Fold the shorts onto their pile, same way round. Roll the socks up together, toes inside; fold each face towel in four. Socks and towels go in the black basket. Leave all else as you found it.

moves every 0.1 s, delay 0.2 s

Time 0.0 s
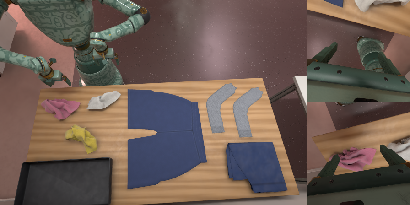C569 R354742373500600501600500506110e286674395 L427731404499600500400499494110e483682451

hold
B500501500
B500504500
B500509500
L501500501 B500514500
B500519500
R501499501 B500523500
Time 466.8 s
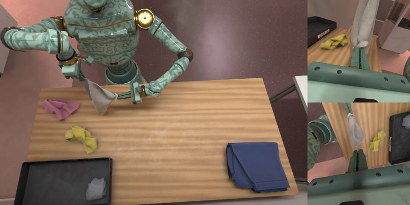C569 R421671344501600493506493400003e357641374 L447726346403518485485500599002e548717410

hold
hold
hold
L500499500500501501500
hold
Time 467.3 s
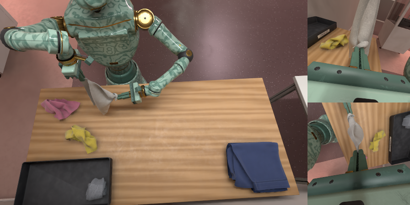C569 R421670344501600493506493400003e357641374 L447726346403518485485500599002e548717410

L500500501501500500500
hold
hold
L500499500
hold
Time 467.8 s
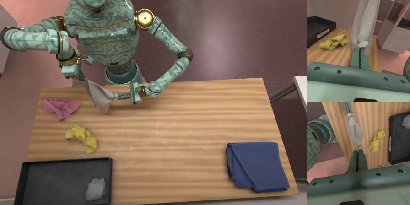C569 R421670344501600493506493400003e357641374 L447726346403518485485500599002e547717410

hold
hold
hold
hold
hold
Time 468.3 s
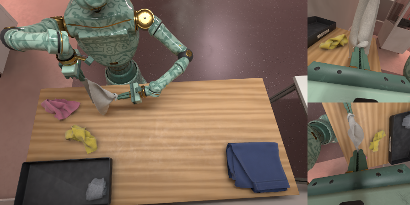C569 R421670344501600493506493400003e357641374 L447725346403518485485500599002e547717409

hold
hold
hold
hold
hold
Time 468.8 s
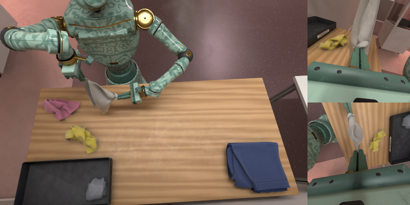C569 R421670344501600493506493400003e357641374 L447725346403518485485500599002e547717409

hold
hold
hold
hold
hold
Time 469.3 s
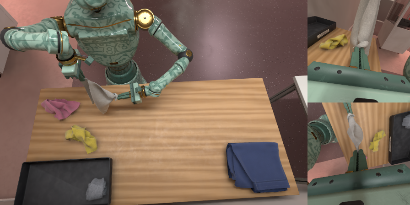C569 R421670344501600493506493400003e357641374 L447725346403518485485500599002e547717409

hold
hold
hold
hold
hold
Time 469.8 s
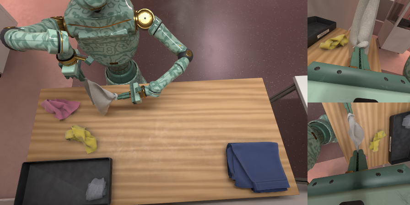C569 R421670344501600493506493400003e357641374 L447725346403518485485500599002e547717409

hold
hold
hold
hold
hold
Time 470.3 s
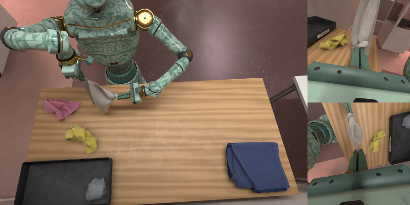C569 R421670344501600493506493400003e357641374 L447725346403518485485500599002e547717409

hold
hold
hold
hold
hold
